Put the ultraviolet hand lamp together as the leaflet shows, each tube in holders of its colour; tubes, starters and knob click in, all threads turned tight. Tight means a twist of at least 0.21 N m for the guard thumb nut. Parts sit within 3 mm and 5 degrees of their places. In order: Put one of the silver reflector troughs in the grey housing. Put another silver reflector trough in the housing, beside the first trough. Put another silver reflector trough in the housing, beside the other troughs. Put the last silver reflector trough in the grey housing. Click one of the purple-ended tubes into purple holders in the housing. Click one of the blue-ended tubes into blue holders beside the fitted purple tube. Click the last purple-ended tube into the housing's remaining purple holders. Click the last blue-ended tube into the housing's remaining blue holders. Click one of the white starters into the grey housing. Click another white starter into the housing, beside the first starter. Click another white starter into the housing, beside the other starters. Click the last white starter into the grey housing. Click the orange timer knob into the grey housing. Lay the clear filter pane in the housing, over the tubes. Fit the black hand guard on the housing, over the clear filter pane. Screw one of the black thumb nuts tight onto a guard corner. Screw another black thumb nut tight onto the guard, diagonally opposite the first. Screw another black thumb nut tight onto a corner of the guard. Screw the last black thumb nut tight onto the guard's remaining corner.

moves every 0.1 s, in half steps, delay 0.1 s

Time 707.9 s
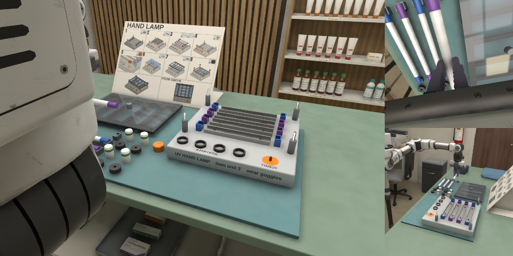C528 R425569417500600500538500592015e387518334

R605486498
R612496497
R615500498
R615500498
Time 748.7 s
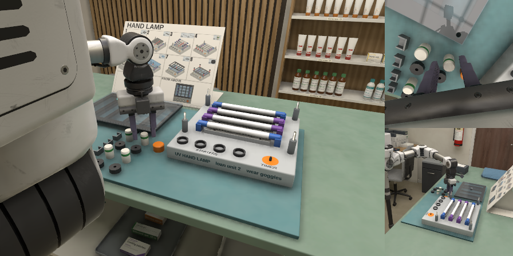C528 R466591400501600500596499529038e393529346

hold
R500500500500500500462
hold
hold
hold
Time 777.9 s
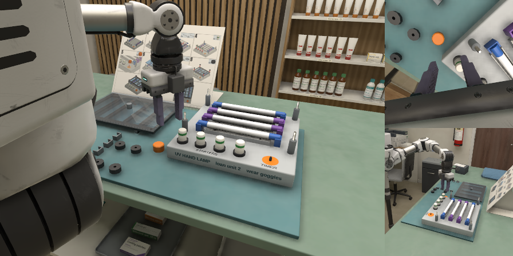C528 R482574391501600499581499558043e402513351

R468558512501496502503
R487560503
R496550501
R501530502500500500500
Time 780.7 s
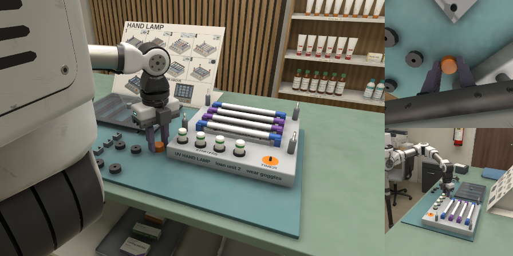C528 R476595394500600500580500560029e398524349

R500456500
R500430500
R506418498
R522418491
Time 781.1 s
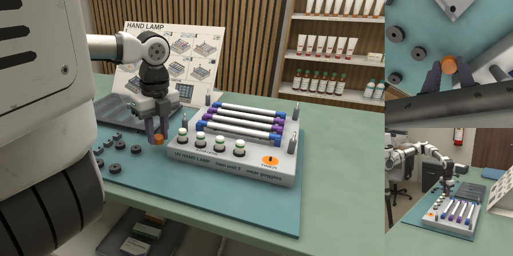C528 R476587394500600500580500560029e398520348

R545430482
R571458472
R592482465
R600496460
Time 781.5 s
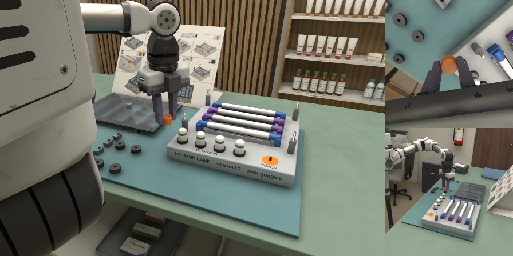C528 R484573390500600500580500560029e403512351

R603498460
R605500459
R602500458
R602500458
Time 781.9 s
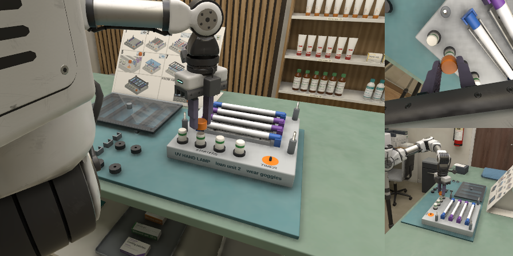C528 R505572382500600500580500560029e417510361

R602500458
R603500460
R600502460
R587514466
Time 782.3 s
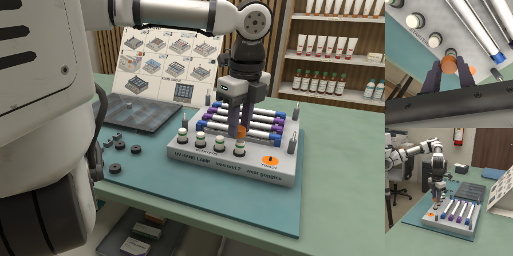C528 R526572373500600500580500560029e436508369

R568528472
R541540483
R517542493
R504526499
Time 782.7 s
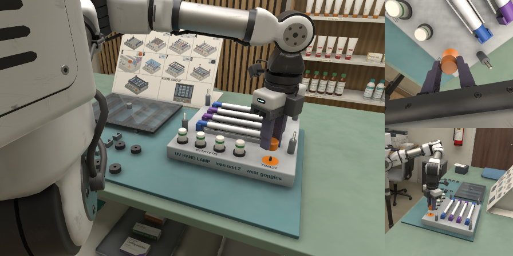C528 R541577367500600500580501560029e451510373

hold
R500500500
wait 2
R500504500
R500508500
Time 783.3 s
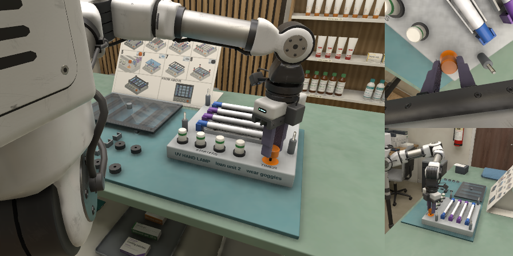C528 R541581367500600500580500560029e452511374

R500512500
R500514500
R500516500
R500516500
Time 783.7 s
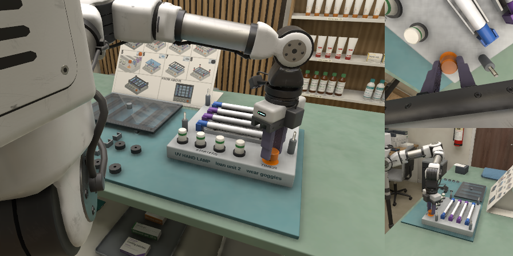C528 R541583367500600500580500560029e452513374

R500518500
R498518501
R498514501
R498508501
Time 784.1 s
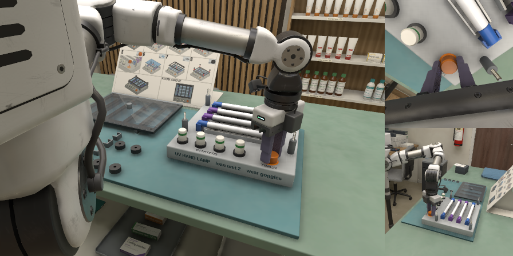C528 R541585367501600500580500560029e452513374

R500500500
R500494500
hold
R500492500
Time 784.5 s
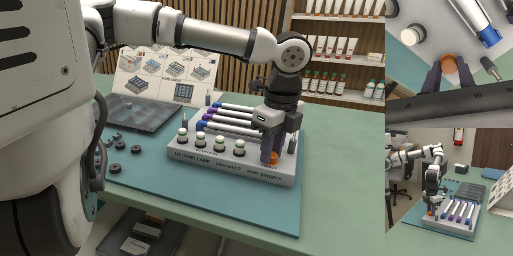C528 R541585367500600500580500560029e452513374

hold
hold
R500492500500500500513
hold
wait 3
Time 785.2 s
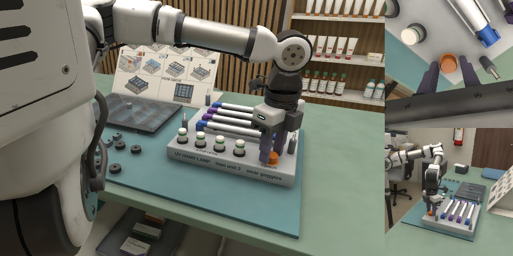C528 R541584367500600500580500560042e452513374

hold
R500490500
R500470500
R495446504
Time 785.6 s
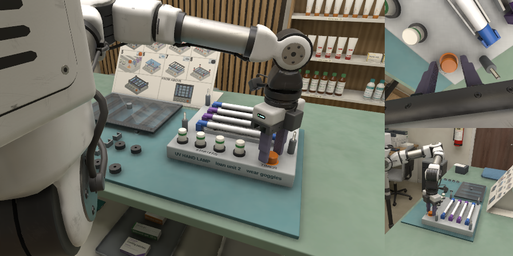C528 R541583367500600500580500560042e452512374

R488428508497498500500
R470432524498494501500
R447452546500492500500
R428476561500490500500
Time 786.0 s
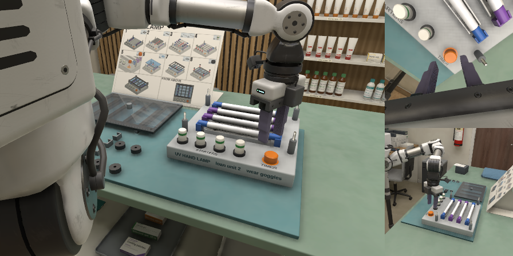C528 R539570370500600499579500562042e448507372

R419492568500488500500
R418498570500486500500
R416500571500486500500
R416500571500486500497
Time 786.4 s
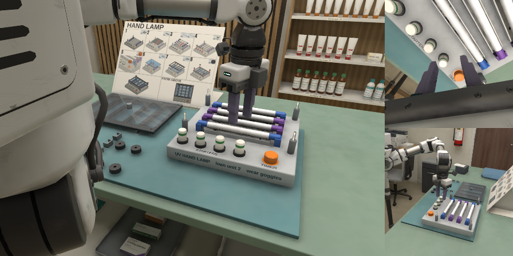C528 R523567383501600499573500568042e433507368

R416502571501486502497
R416502571501486502500
R415502570500488500500
R415500570500488500500
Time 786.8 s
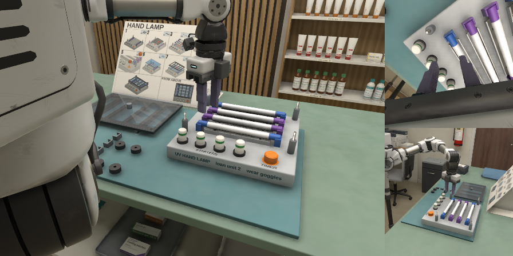C528 R506567398501600500566500575039e422509363

R416500571501486502500
R418500570501486502500
R416502571500486500500
R416502571500486500500
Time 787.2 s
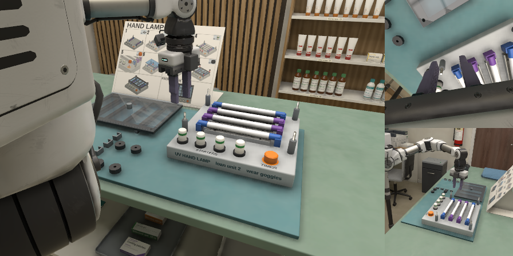C528 R488567412501600500559500581039e414511360

R416500571501486502500
R418500570501488502500
R416500571500488500500
R416500571500486500497
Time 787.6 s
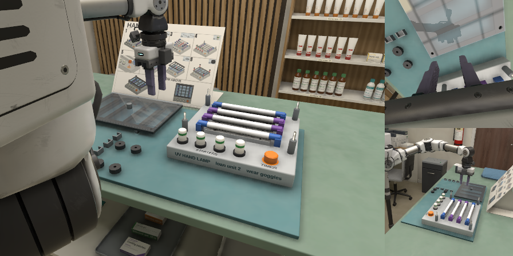C528 R471567427501600500551500586039e412513359

R418500570501486502500
R422508566501488502500
R431522558501490502500
R448540543501492502500
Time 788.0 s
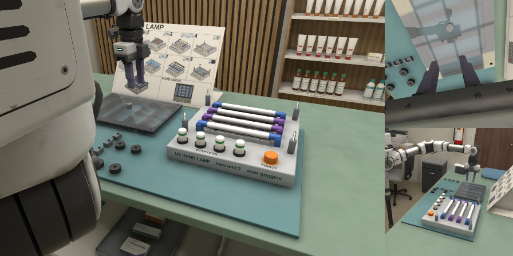C528 R454568441501600499543500590036e413516361

R470554526
R489558512501498502500
R498554504
R498538501
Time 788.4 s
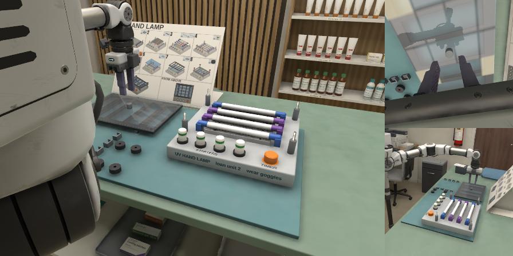C528 R446578448500600499539500592036e415521363

R500518500
hold
hold
hold
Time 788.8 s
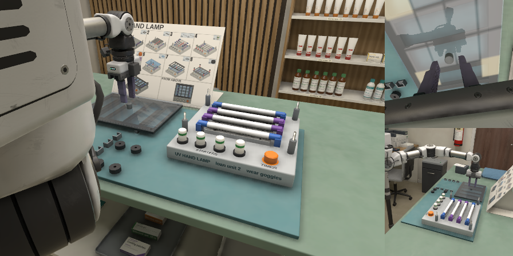C528 R446583448500600500539500592036e415524363

hold
R500514500
R498528501
R498538501
R500534500
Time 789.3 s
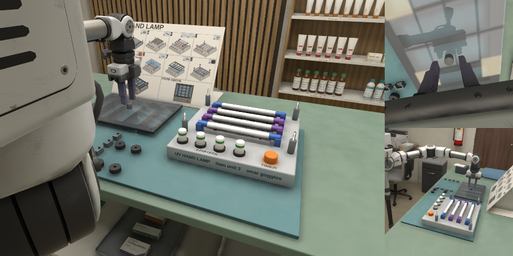C528 R446585448500600500539500592036e414525363

R502522499
hold
hold
R500500500499500498464
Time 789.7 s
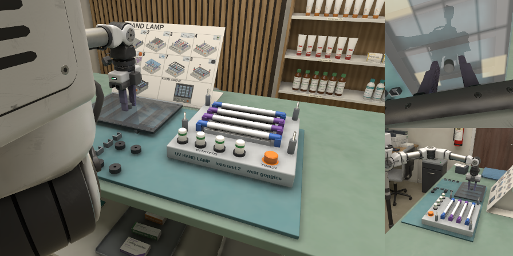C528 R446590448500600500539500592036e414527363

hold
hold
hold
hold
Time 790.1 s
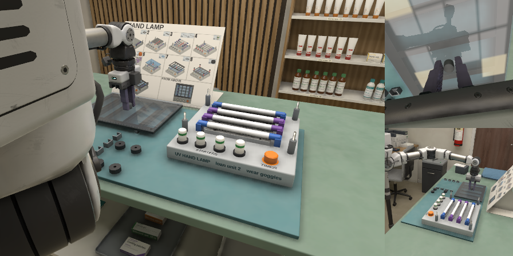C528 R446590448501600499539500592018e414528363

hold
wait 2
R500478500
R500454500
R500426500
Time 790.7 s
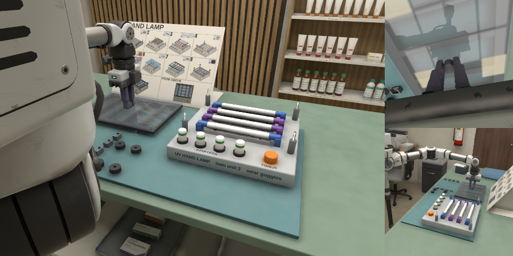C528 R446588448501600499539500592017e414527363

R504412499
R522412491
R544426480
R571450469
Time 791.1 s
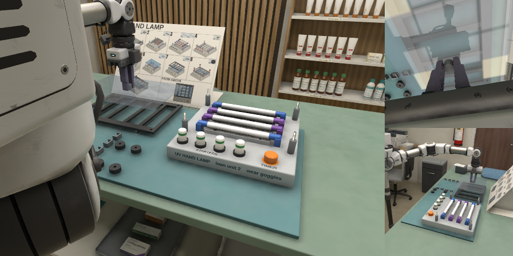C528 R449571447501600499539500592017e416519363

R590472461
R601488457500500500500
R602490456e517482504
R602490456e524478506
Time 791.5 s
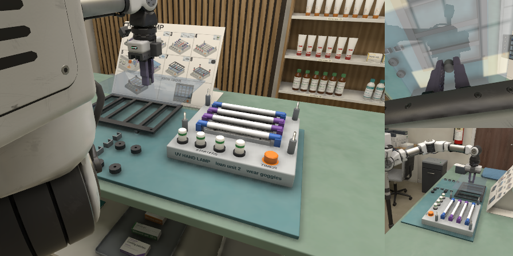C528 R467566439500600500538500592017e418514363

R601492454e528484510
R602492456
R601490457
R601490457
